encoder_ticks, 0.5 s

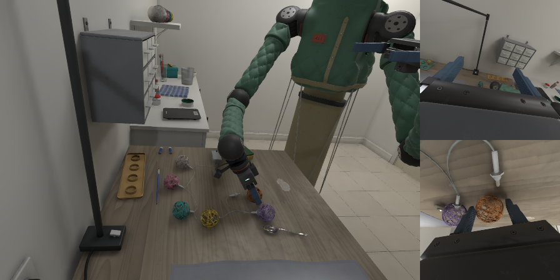R joints 42 6 -42 61 62 -91 -104, 835 77 28, -28 45 -85, -70 -70 -14, 66. L joints 26 27 2 118 -108 60 -18, 803 266 540, 70 -71 -7, -71 -70 5, 110. Torso joints 812. Camera 1479 322 557, -72 -53 -44, -62 78 10
2523,2112,1574,2746,2749,1013,864,66,2344,2351,2072,3388,817,2731,1840,110,812

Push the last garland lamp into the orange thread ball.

2541,2129,1584,2765,2760,982,873,57,2344,2351,2071,3388,817,2731,1840,110,812
